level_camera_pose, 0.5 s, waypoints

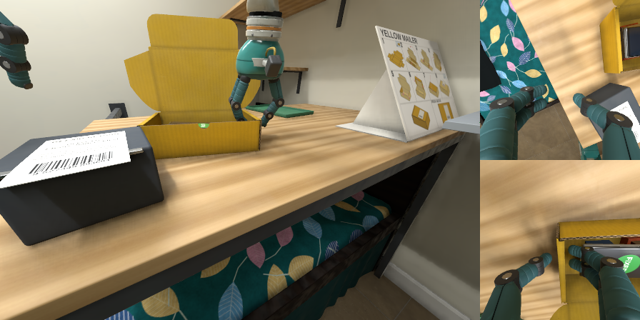R 33 78 377, -4 98 20, -98 0 -22, 25, tips 0 -21 145, 12 20 147, -12 21 146. L -321 -7 245, 0 98 18, 100 0 1, 39, tips 0 29 145, 12 -28 146, -12 -28 146. Base. Head 0 25. Camera 977, 0 42 91, 100 0 0
R508520344496598520402500478025t500500500i500500500m500500500 L420498311500598518600500501039t500500500i500500500m500500500 B500500500 E500500

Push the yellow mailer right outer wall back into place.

R508519344496598520402500478008t500510500i500491500m500492500 L420498311500598518600500501040i500499500m500499500
